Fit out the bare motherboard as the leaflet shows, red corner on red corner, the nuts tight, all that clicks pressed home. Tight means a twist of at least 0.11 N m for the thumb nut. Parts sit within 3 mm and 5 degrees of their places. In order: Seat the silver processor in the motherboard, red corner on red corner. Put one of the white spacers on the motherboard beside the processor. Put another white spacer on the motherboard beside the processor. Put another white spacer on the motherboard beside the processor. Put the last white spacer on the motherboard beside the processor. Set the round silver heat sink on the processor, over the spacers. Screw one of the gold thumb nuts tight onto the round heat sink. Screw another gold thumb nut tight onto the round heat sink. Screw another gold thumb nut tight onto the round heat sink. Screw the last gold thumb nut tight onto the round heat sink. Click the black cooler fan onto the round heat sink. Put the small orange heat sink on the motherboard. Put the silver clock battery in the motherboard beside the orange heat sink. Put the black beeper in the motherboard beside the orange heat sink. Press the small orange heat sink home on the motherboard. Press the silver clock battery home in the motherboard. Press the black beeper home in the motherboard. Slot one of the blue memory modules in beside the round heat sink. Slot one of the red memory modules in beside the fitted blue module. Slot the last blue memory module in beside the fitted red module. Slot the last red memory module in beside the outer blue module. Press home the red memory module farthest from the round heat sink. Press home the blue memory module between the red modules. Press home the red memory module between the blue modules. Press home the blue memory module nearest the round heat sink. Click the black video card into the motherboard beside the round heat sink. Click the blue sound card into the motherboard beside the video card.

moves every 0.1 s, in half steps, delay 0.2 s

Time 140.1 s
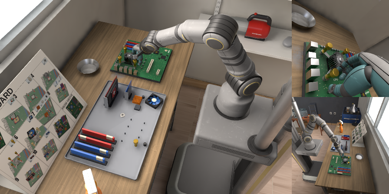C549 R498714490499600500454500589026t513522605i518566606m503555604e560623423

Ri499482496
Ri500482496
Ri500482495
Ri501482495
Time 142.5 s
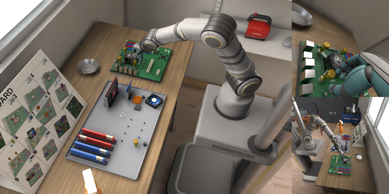C549 R498714494500600500454500589022t513522604i518558605m503556605e559624426

R450498466i500500501m500501500
R465500449t507504500
R493500445t513507501
R527500458t509508500
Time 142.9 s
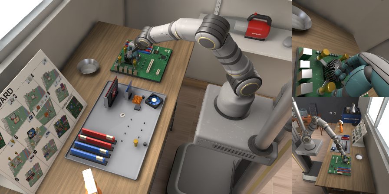C549 R492714495501600500454501589028t502516604i518556605m503557605e555627428

R552500482t502502500
R560498508t499500500
R553502536
R533502550i500500499m499491498
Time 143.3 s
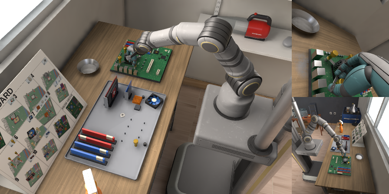C549 R492714488499600500453500588023t515523605i518556606m504561606e557626423

R505502554i498494498m500493498
R472500544i499495499m500498500
R448500520i500499500m500501500
R441500493
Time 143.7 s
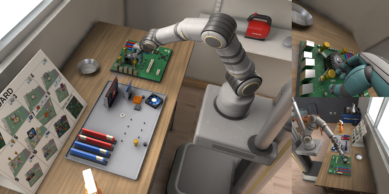C549 R498714493500600500454500589023t513522605i518558606m503557605e559624426

R450498466
R466500447
R493498442t513507500
R526500457t510509499
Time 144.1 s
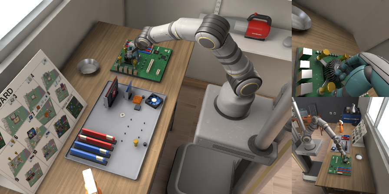C549 R492714496501600500454501589028t502516604i518556605m503557605e555627428

R552500482t502502499
R559500510t499500500
R555502537m500495499
R535502551m500490498
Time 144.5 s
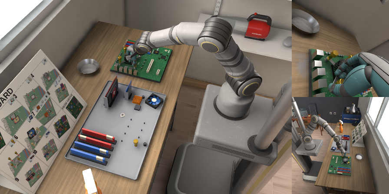C549 R492714488499600500453500588023t515523604i518556605m504561606e557626423

R507502555i498495499m500492498
R472500544i498495499m500499500
R447500519i500499500
R441500493
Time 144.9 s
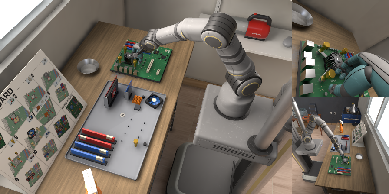C549 R498714493500600500454500589023t513522604i518559606m504556605e559624426

R450498466m500501500
R466500447t507505500
R493498442t514506501
R520498451t517508500
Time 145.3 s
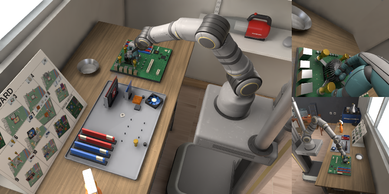C549 R492714496501600500454501589026t501518604i518557605m503556605e555627428

R551500484t505503500
R559500510t499500500
R555502537
R535502551m499490498
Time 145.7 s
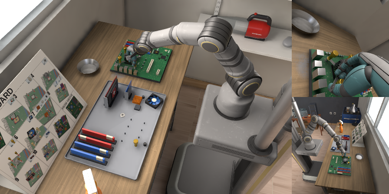C549 R492714488499600500453500588023t516523604i518557605m504560606e557625423

R510502557t499499500m500490498
R475500546i498494499m500497499
R449500519i499498500m500501500
R441500493
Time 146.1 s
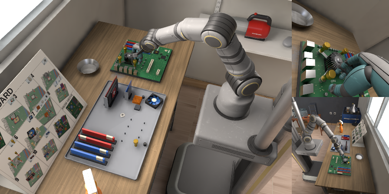C549 R498714494500600500454500589022t513522604i518558606m503556605e559624427

R450498466i500501500
R466498447t506504500
R493498442t513504501
R518500457t514509500
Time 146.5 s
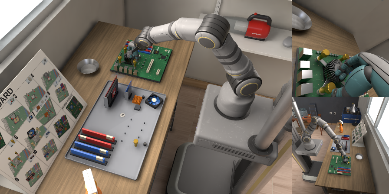C549 R492714496501600500454500589025t502519604i517556605m503556605e555627428

R531504495t503503500
R527504525t499500500
R518506532
Rt498499500
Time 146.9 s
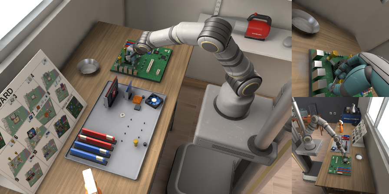C549 R491714488499600500453500589022t515523605i518557605m504559606e557626423

hold
hold
hold
Rt500501500i500499500
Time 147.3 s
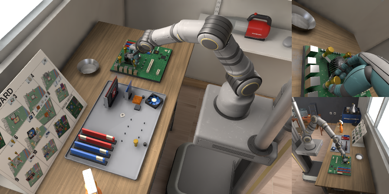C549 R494715492500600500454500589022t513522605i518557605m503557605e557626426

Rt500505500i500495500m500495500
Ri500495500
Rt500505500i500495500m500495500
Rt500500499i500494500m500495500
Ri500498500m500495500
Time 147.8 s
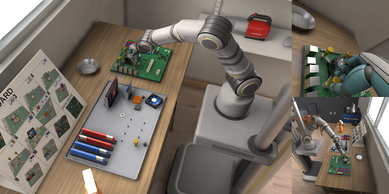C549 R494715492500600500454500589015t513525605i518553605m503553605e557626426

Ri500500499m500495500
Rt501510498i500494498m500499499
Rt502521494i499487495m500496497
Rt502524491i499484494m500495496
Rt502522492m501494497
R499500502500510500500m501494497
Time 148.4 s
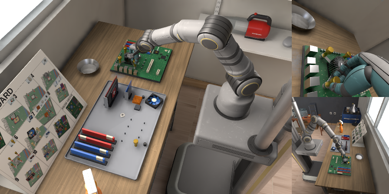C549 R494715492500600500454500589011t513526604i518550605m503549605e557626426

R499500502500526500500
R499500502500542500500
R499500502500550500500
R501500503500556500500t503523491i499485494m500493497
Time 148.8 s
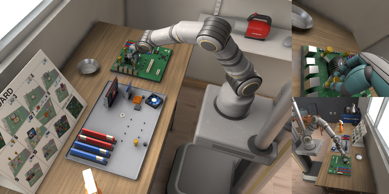C549 R494715492500600500460500592010t513527604i518550605m504549605e556626425

R501500503500556500500t505525489i499484493m500492496
R501500503500558500500i498484493
R501500503500556500500t507528487i497483492m500491495
R501500503500556500500t508529486i497482491m501490495
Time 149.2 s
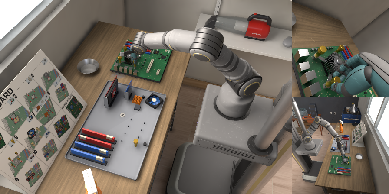C549 R494715492500600499487501599009t510527604i520548605m503549605e550632419

R503500502501556498500
R503500502501558498500t510529486
R503500502501558498500
R503500502500558500500
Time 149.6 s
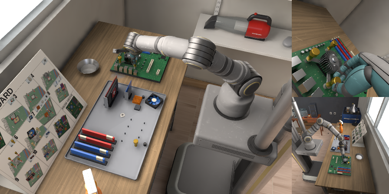C549 R493715492500600500516500599009t508528604i518548605m504550605e545638416

R504500500500556500500
R504500500500556500500t512529486
R504500500500558500500
R504500500500558500500
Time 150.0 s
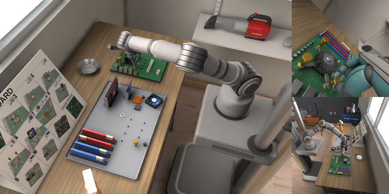C549 R493715493500600500544500590009t508528604i518548605m504550605e541644417

R504500500500558500500
R505500499498548499500t514529486
hold
hold
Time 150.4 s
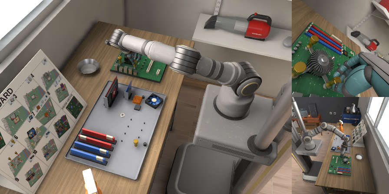C549 R493715493500600501568500573009t508528604i518548605m504550605e537650421

hold
Rt515530485
hold
Rt515529486i498483492
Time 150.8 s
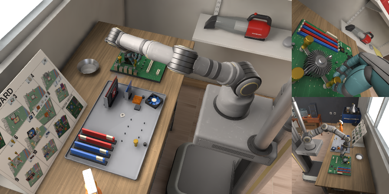C549 R493715493500600500575500566009t508528604i518548605m504550605e535653424

Rt508514496i499491497m500495498
Rt499500500i499500500m500501500
Rt498499500i497501500
R502500501t499498500i499501500m500502500
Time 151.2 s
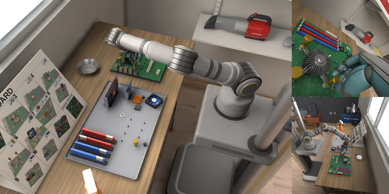C549 R494715492500600500575500566009t510528604i521548605m504549605e535653424

Rt500498499i499502499m500503500
Rt500497499i499502499m500504500
Rt502494500i499508499m500507500
Rt503495501i499509500m500505500
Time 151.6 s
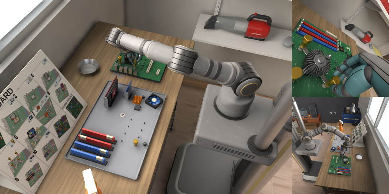C549 R494715492500600500575500566014t508525604i520551605m504552605e535653424

Rt504497501i499505501
hold
Rm499501500
hold
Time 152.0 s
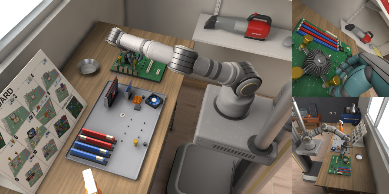C549 R494715492500600500575500566027t511520604i518559605m504558605e535653424

R500488500
R501472498
R501460475500492500500
R502456438500482500500
R502466394500468500500
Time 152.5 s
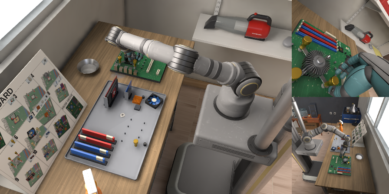C549 R494713492500600500575500566027t512520604i518559606m503559605e536652424

R506476357500458500500
R506490334500452500500e578446381
R506500322500448500500
R506504318500446500500
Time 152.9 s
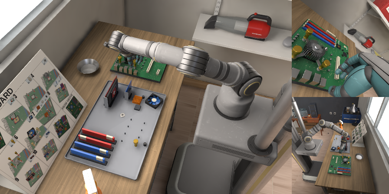C549 R494708477500600500564500577027t512520604i518559606m503559605e541645414

R507508316498446499500
R507508316498446499500
R507508316498446499500
R506508318500446500500
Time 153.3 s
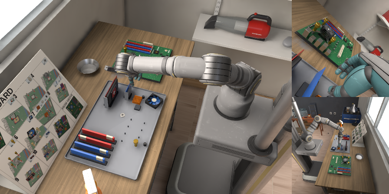C549 R495709449500600500540500592027t512520604i518559606m503559605e555638398

R506508318500446500500
R506510322500448500500
R506512329498448499500
R506516341498452499500
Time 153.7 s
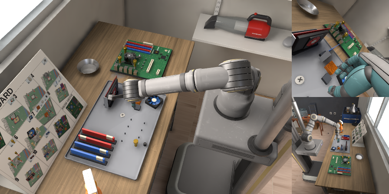C549 R496710421499600500513500599027t512520604i518559606m503559605e567635389

R505520354498456499500
R504526379498464499500
R502530410500474500500
R501528444500484500500
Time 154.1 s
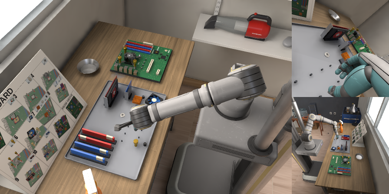C549 R497712397500600500488500599027t512520604i518559606m503559605e574636384

hold
hold
hold
R500500500
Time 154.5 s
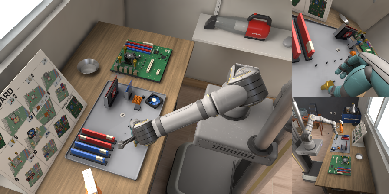C549 R497716388500600501479499598027t512520604i518559606m503559605e575639381

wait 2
R501510503
R501524503498498499500
R501532503
R501530503
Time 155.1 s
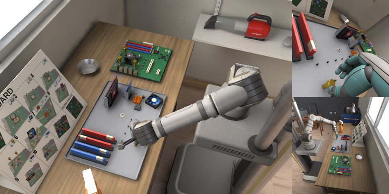C549 R497717387500600500479500598027t512520604i518559606m503559605e575639381

R501522503
hold
hold
hold
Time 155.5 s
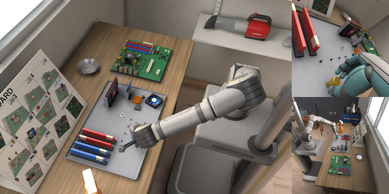C549 R497721387500600500478500598027t512520604i518559606m503559605e574641380

hold
Rt501504500i500496500m500497501
Rt501505500i500494500m500496501
R499498502t500505500i500494500m500495500
Rt500504500i500494500m500494500
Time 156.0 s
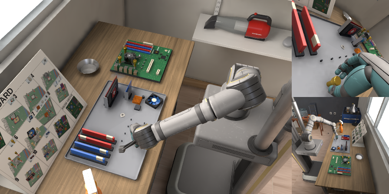C549 R497722387500600500478500598023t512521604i518557606m503558605e574641380

Rt500504500i500494500m500494500
Rt500504500i500493500m500494500
Rt500499500i500499500m500494500
Rt500504499i499496498m500499499
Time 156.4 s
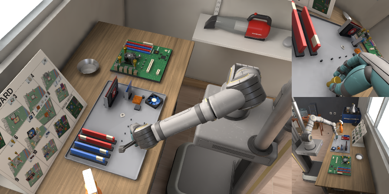C549 R497722387500600500478500598014t513525605i518551606m503552606e574641380

Rt501509497i499494497m501499498
Rt501511497i499493498
Ri500494498m500498499
Rt501509498m500497499
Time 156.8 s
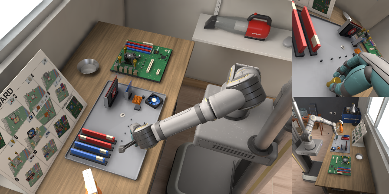C549 R497722387500600500478500598012t512525605i518549606m503550605e574641380

R501496503i500493498
R501484503
R501468510e511488504
R508456537500498500500
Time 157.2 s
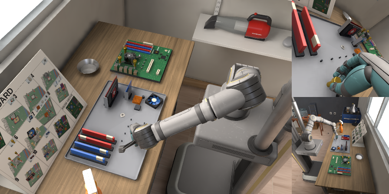C549 R497722387500600500478500598011t512526605i518549606m503550605e574641380

R516450575500496500500t501510497
R527456619500492500500
R534464653500490500500i499493497
R540474675500488500500t502511497i499492497m500496499
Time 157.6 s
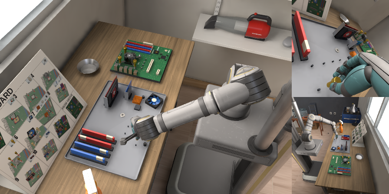C549 R498717391500600500477500597011t512526605i519549606m503550605e577637381

R540482687500488500500m500496498
R536488689501488498500
R530492692501488498500
R523492693501488498500
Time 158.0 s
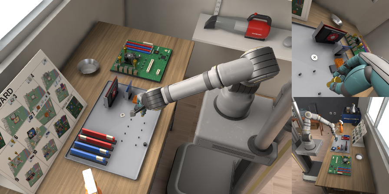C549 R504711419499600499471500596010t513526604i518549606m503550605e582626392

R514492695500488500500
R503490695500488500500
R495490695502488501500
R487490695502488501500
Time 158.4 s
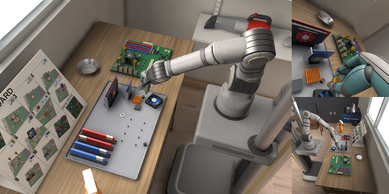C549 R507710448500600499465501594010t513526604i518549606m503550605e581620403

R480488693502490501500
R474490689502490501500
R470492683502490501500
R472500672502490501500
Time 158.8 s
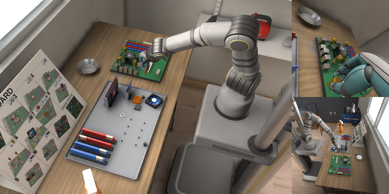C549 R505709476501600499459501591010t513526604i518549606m503550605e573618415

R473508654501492503500
R480518623501494503500
R483524590501494503500
R490520552
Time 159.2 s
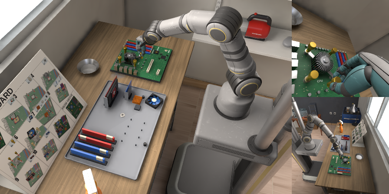C549 R501709501501600500455500589010t513526604i518549606m503550605e563621430

R494512526
hold
R498502503
hold
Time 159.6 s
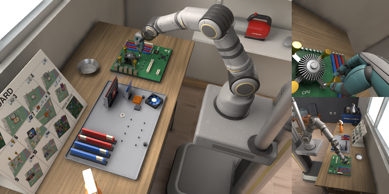C549 R499711510500600500453500588010t513526604i518549606m503550605e559624438

hold
R499502502497500501500
R497504501
R497508501
R498512499497502501500
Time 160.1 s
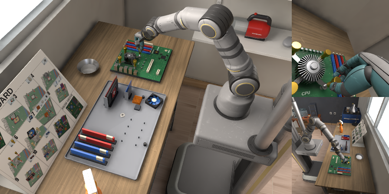C549 R499712510500600500453500588010t513526604i518549606m503550605e559624439

R500514500
R500516500
hold
hold
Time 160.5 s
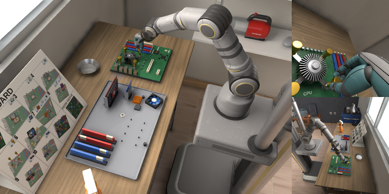C549 R499714510499600499454501589010t513526604i518549606m503550605e559625439

hold
R500502500
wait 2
R501500503501498498500t500506499i499496499m500498500
R501498505503498499500t500499500i500499500m500499500
R499498521i500501500m500501500
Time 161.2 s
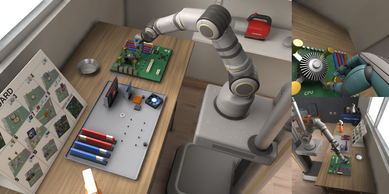C549 R499715510499600498454501589010t513526604i518549606m503550605e558625440

R496498535503500499500t500499500i500502500m500502500
R481498528t500499500i500503500m500503500
R469498509t499501499i500503500m500504500
R467500481t498505499i500506500m500505500
